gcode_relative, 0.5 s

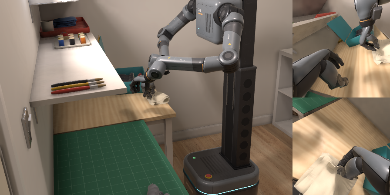R 455 -63 818, -33 0 -94, 94 -8 -33, 0, tips 16 40 123, 24 54 125, 6 53 125, -13 48 121. L 566 121 919, 12 -23 -97, -48 84 -26, 40, tips 17 -18 123, 26 -75 125, 6 -75 125, -15 -76 121. Base. Camera 957 1779 1581, -23 -90 -38, -96 27 -6

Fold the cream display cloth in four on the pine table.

T1 G91 G1 X2.4 Y5.8 Z-1.5 A0.1 B1.8 C0.0 S0.0
